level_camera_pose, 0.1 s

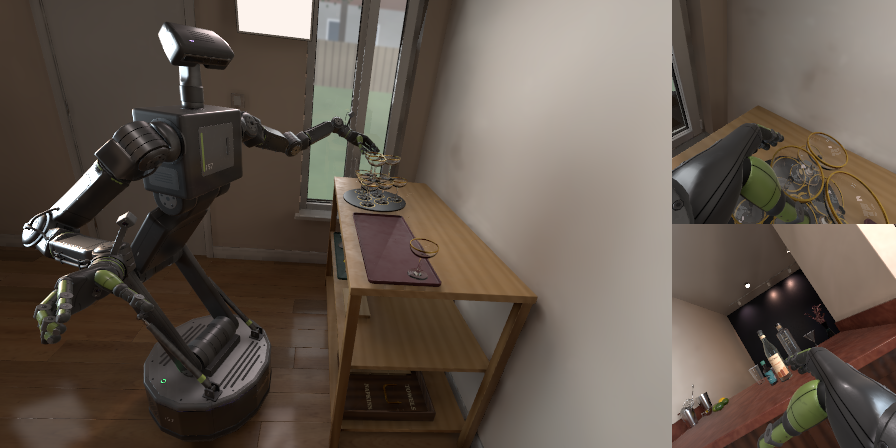R -315 354 381, 81 12 -57, -49 -40 -78, 96, tips 15 -12 123, 21 106 124, 4 106 125, -13 107 122, -28 104 102. L 208 326 1632, 55 62 -56, -71 -1 -70, 96, tips 15 13 123, 21 -105 124, 4 -107 126, -12 -107 122, -28 -103 103. Base. Camera 1386, 4 42 91, 100 -9 0
R421588345581512443451460422096t500500500i500500500m500500500r500500500l500500500 L552581658555562444429499430096t500500500i500500500m500500500r500500500l500500500 B500500500

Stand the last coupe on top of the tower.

L547575662554562443428499430096t500500501i500499500m500499500l500498500
